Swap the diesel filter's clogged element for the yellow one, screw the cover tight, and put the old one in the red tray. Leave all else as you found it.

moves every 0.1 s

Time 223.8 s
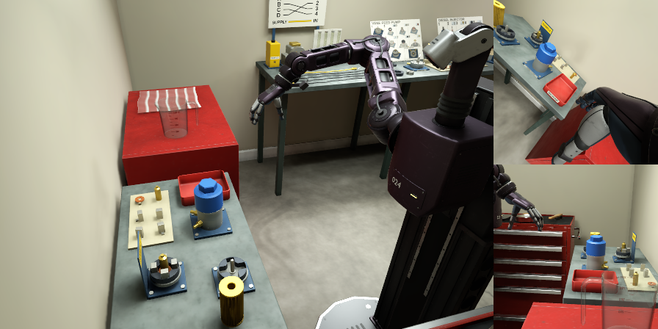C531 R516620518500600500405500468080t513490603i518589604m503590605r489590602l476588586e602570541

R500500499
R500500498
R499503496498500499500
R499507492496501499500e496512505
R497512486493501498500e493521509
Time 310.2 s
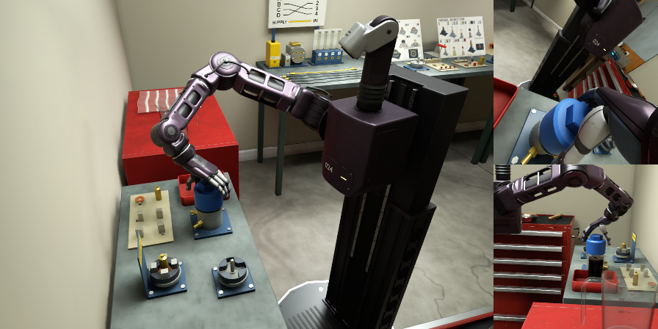C531 R470643449500600499599500485080t512484600i518595601m503596602r489596599l476593582e481573499

R502500499501501500500t500504503i500495503m500493504r500493503l500493505
R501500499501502500500t500511505i500490505m500488504r500488503l501490507
R501500500500505500500t500512504i500489504m500488503l501490506e500505509
R501499500500510500500t500511502i500489502m500490501r500492501l501494504e500507514
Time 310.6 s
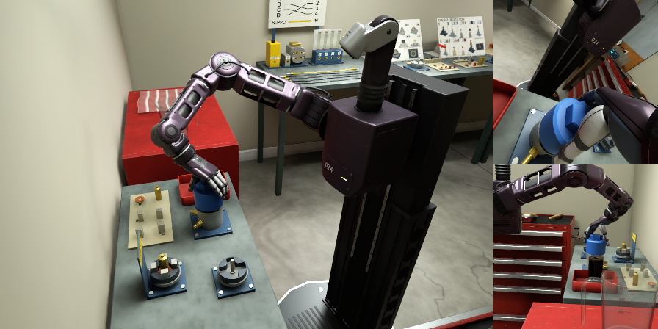C531 R470643448500600500598500482080t512492604i518588604m503586605r489586602l477584588e481574499

R501499500500518500500t500508502i500497501m500501500r500499501l500500501e501510522
R501500500500527500500t502523503i499492502m500498501e503511530
R501500500500541500500t503539500i499483503m500492501e506518544
R502500500500553500500t503541499i499479503m500490501e511524554
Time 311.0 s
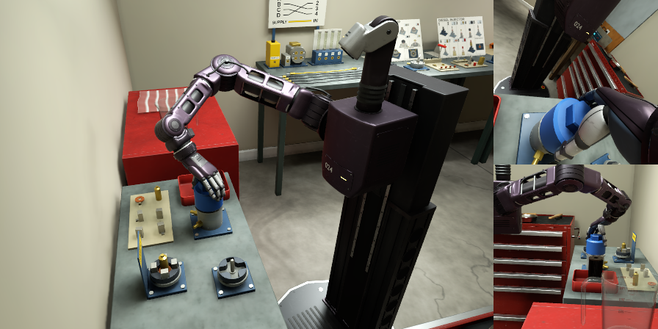C531 R470643449500600500586500449076t512497605i518586605m503585606r489585602l477583588e482578511

R503501499500560500500t503543496i499473503m500484499r500497500l500499501e517526557
R503501499500561501500r500495500l500497501e520520549
R502501498500556501500
R502501498500552501500
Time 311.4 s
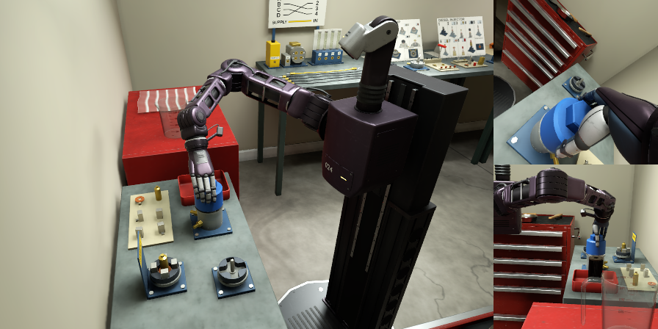C531 R470643449500600500523500403075t512498605i519586605m503585605r489581602l477580589e489585530

R502501498500547500500i498472503r501495500
R502501498500545500500e508494509
R501501498501544500500
R501501498501546500500t503543496r500495500
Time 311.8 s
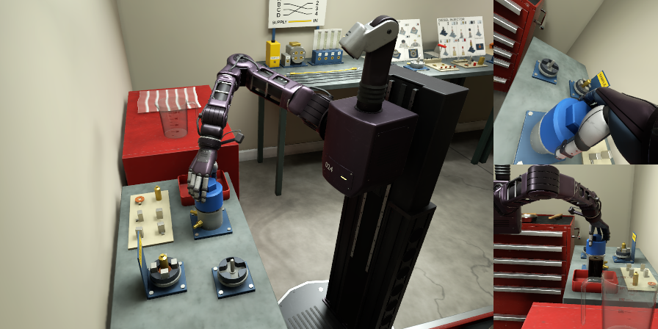C531 R471643449501600500461500408075t512498605i518586605m503585605r489580602l477580589e492583534

R500501498501548501500
R500501498501552501500
R500501498501556500500
R500501497501560500500e481473444
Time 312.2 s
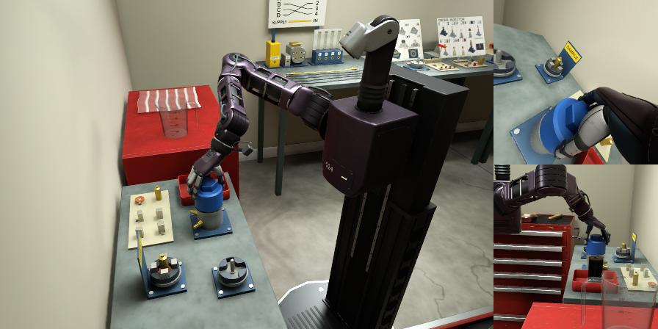C531 R471643449500600499411500454075t513498605i518586605m502584605r489579602l477580589e488580525

R500501498501561500500e489455428
R499501498502561500500t502543496m502485500r501497500e500445419
R499501499502562499500e511449418
R499501500502560499500e519458424
